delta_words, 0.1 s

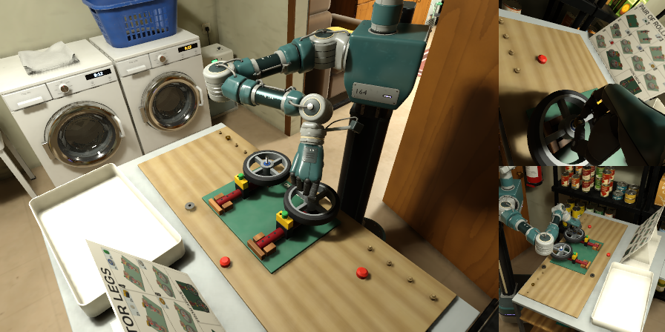R 135 603 600, 0 100 0, -26 0 -96, 6, tips 18 31 107, 19 60 109, 7 45 63, -10 43 56, -22 42 51. Base. Camera 703, -3 64 77, 100 5 0

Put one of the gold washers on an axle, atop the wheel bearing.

R down 6 close 6t501506497i501493496m500500500r500499500l501499501
